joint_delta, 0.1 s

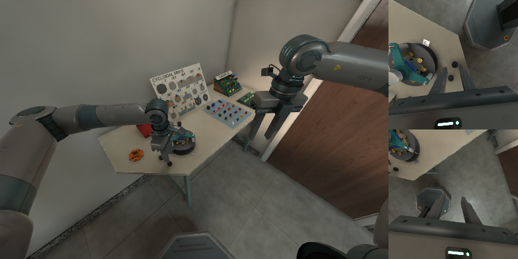R joints 105 56 -85 131 -72 98 -104, 438 -263 1008, 0 0 -100, 0 -100 0, 50. L joints 82 31 -88 120 83 -92 -17, 494 93 831, 0 0 -100, -96 28 0, 37. Torso joints 624. Base. Camera 137 -6 1352, 71 -5 -70, -7 -100 0

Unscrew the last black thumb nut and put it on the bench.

L555484513446560487189500 B500500500
